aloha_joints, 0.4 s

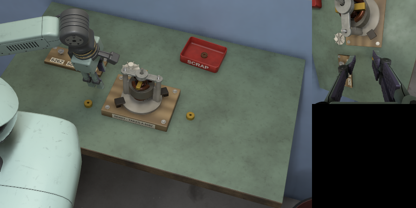R joints -47 101 62 127 79 96 19, 612 -135 136, 28 -12 -95, -93 19 -30, 40. Torso joints 611. Base. Camera -308 -344 1166, 63 3 -78, 8 -100 3
[-0.829, 1.768, 1.084, 2.216, 1.384, 1.668, 0.333, 0.33, 0.611, 0.000, 0.000, 0.000]

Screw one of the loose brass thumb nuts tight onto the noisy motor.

[-0.846, 1.759, 1.270, 2.126, 1.289, 1.696, 0.457, 0.33, 0.610, 0.000, 0.000, 0.000]
